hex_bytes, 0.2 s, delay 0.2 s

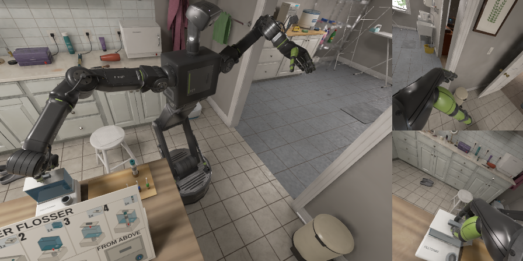R -522 612 355, -22 97 -10, -40 0 92, 4, tips 16 33 124, 16 59 125, 7 45 63, -10 43 56, -21 42 51. L 498 304 758, 21 62 -76, -96 -3 -29, 96, tips 15 12 123, 21 -106 124, 4 -106 125, -13 -107 122, -28 -104 102. Base. Camera 781, 5 69 73, 100 -8 0

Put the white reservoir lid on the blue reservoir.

800800800800800800BBA8027EC8008028257F17F38068188027E28077FD7E882B800800800800800800000800800800800800800800800800800800800800800800800800800
